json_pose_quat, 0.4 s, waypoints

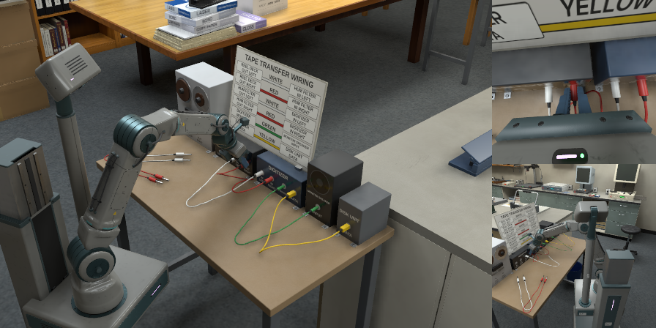R 270 588 58, 21 46 -86, 90 -43 -1, 13. Base. Camera 976 -922 1086, -36 77 -53, 91 41 -1
{"arm": {"position": [0.270, 0.588, 0.058], "rotation": [0.142, -0.817, -0.515, -0.219], "gripper": 0.013}, "base": [0.000, 0.000, 0.000]}

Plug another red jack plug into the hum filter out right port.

{"arm": {"rotation": [0.142, -0.817, -0.515, -0.218], "gripper": 0.028}}
